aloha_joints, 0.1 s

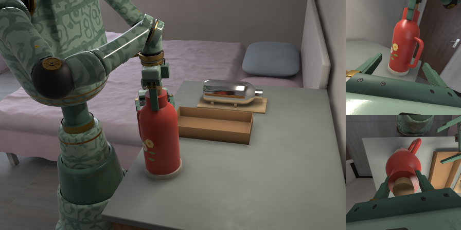R joints 62 36 -71 110 109 -121 97, 401 -146 259, 1 0 -100, -22 98 0, 63. L joints 27 35 -87 86 -133 -38 6, 336 4 138, 41 -91 -1, -91 -41 0, 110. Torso joints 482. Base. Camera 736 -975 729, -28 81 -51, 95 29 -7
[0.479, 0.616, -1.520, 1.508, -2.328, -0.657, 0.108, 1.00, 1.085, 0.629, -1.243, 1.919, 1.900, -2.113, 1.695, 0.57, 0.482, 0.000, 0.000, 0.000]

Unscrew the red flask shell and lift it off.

[0.480, 0.614, -1.520, 1.506, -2.328, -0.656, 0.109, 1.00, 1.019, 0.612, -1.189, 1.912, 1.877, -2.164, 1.178, 0.48, 0.482, 0.000, 0.000, 0.000]
